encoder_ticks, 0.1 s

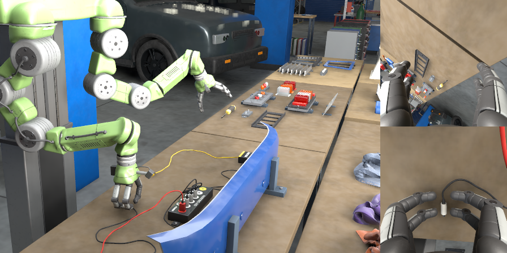R joints -12 -47 70 81 134 129 -132, 360 -140 13, 2 0 -100, 14 -99 0, 23, tips 18 -20 130, 18 20 130, -18 19 131, -18 -20 131. L joints 60 -15 71 66 147 105 116, 351 664 177, 28 50 -82, -80 -35 -49, 126, tips 18 74 147, 18 -74 147, -18 -74 147, -18 74 147. Torso joints 745. Base. Camera 1043 -1250 705, -37 88 -31, 92 40 2
1916,1510,2846,2968,3570,3511,541,23,18,-20,130,18,20,130,-18,19,131,-18,-20,131,2728,1874,2860,2794,3719,3239,3370,126,18,74,147,18,-74,147,-18,-74,147,-18,74,147,745,0,0,2048

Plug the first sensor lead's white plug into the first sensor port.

1917,1529,2822,2951,3581,3493,554,23,18,-20,130,18,20,130,-18,19,131,-18,-20,131,2728,1873,2860,2794,3718,3240,3370,126,18,74,147,18,-74,147,-18,-74,147,-18,74,147,745,0,0,2048
